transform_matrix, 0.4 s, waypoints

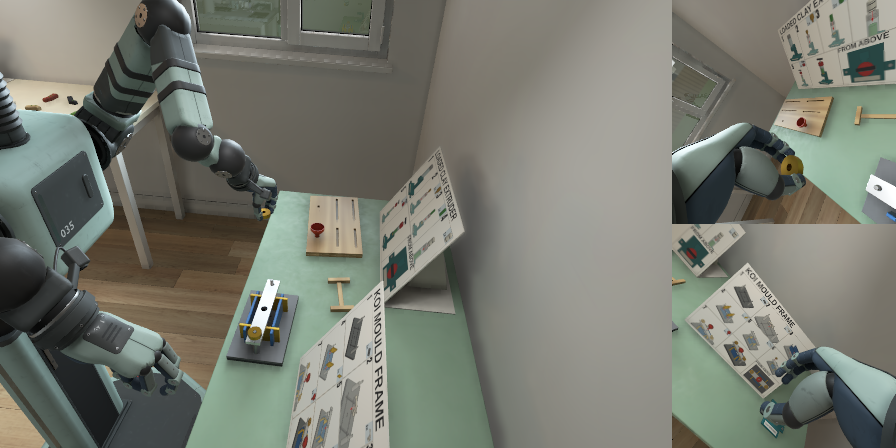R 405 -300 328, 1 0 -100, 100 -1 1, 34, tips 12 16 104, 20 63 105, 5 63 105, -8 34 55. L 431 180 248, -1 0 -100, -34 -94 0, 22, tips 12 -21 105, 18 -55 106, 4 -56 107, -8 -34 56. Base. Camera 637 -561 792, -5 80 -60, 99 10 6
right matrix: 0.007 1.000 0.008 0.405 1.000 -0.007 0.003 -0.300 0.003 0.008 -1.000 0.328; gripper: 0.034; thumb: 0.012 0.016 0.104; index: 0.020 0.063 0.105; middle: 0.005 0.063 0.105; ring: -0.008 0.034 0.055
left matrix: 0.941 -0.338 -0.009 0.431 -0.338 -0.941 0.000 0.180 -0.008 0.003 -1.000 0.248; gripper: 0.022; thumb: 0.012 -0.021 0.105; index: 0.018 -0.055 0.106; middle: 0.004 -0.056 0.107; ring: -0.008 -0.034 0.056
base: 0.000 0.000 0.000

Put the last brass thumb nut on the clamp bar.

right matrix: 0.006 1.000 0.009 0.405 1.000 -0.007 0.002 -0.300 0.002 0.009 -1.000 0.329; gripper: 0.035; index: 0.020 0.062 0.105; ring: -0.008 0.034 0.056
left matrix: 0.986 0.164 0.006 0.441 0.164 -0.986 -0.002 0.148 0.006 0.003 -1.000 0.172; gripper: 0.008; thumb: 0.012 -0.031 0.102; index: 0.017 -0.053 0.106; middle: 0.004 -0.051 0.105; ring: -0.008 -0.035 0.055
